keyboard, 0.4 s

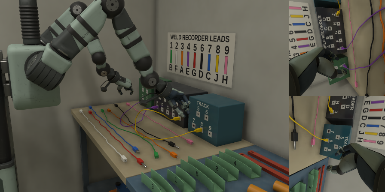R 159 316 996, 56 76 -31, 50 -2 87, 24, tips 13 14 105, 13 65 105, 5 37 62, -8 34 55. L -98 327 1392, 2 77 64, -100 1 3, 24, tips 13 -14 105, 13 -64 105, 5 -37 62, -9 -34 55. Base. Camera 466, 0 24 97, 100 0 0

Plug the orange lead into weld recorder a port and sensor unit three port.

R> a7 f4 s23 e16 x1 L> a45 f5 w63 q16
